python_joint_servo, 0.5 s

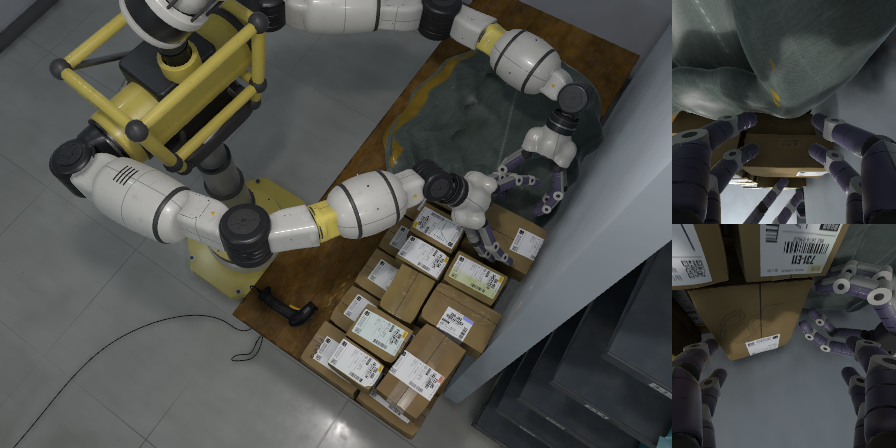R joints 97 -11 -100 55 72 -43 -21, 944 339 231, 59 46 -66, -30 89 35, 202, tips 29 -121 233, 29 117 235, -29 117 235, -29 -116 235. L joints 82 43 -79 49 -61 81 12, 919 472 125, 10 -61 -79, 99 17 0, 90, tips 29 58 235, 29 -57 235, -29 -58 235, -29 58 235. Torso joints 576. Camera 1047 -452 1753, -29 28 -92, 76 65 -4
right.servo_j([1.685, -0.190, -1.745, 0.959, 1.258, -0.754, -0.370])
right.gripper.move(0.202)
right.move_thumb(0.029, -0.121, 0.233)
right.move_index(0.029, 0.117, 0.235)
right.move_middle(-0.029, 0.117, 0.235)
right.move_ring(-0.029, -0.116, 0.235)
left.servo_j([1.433, 0.757, -1.383, 0.850, -1.060, 1.421, 0.201])
left.gripper.move(0.090)
left.move_thumb(0.029, 0.058, 0.235)
left.move_index(0.029, -0.057, 0.235)
left.move_middle(-0.029, -0.058, 0.235)
left.move_ring(-0.029, 0.058, 0.235)
torso.move(0.576)

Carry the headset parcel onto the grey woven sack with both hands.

right.servo_j([1.646, -0.181, -1.679, 0.915, 1.388, -0.687, -0.507])
right.gripper.move(0.197)
right.move_thumb(0.030, -0.116, 0.235)
right.move_index(0.029, 0.116, 0.235)
right.move_middle(-0.029, 0.116, 0.235)
left.servo_j([1.431, 0.758, -1.382, 0.850, -1.058, 1.420, 0.199])
left.move_index(0.029, -0.058, 0.235)
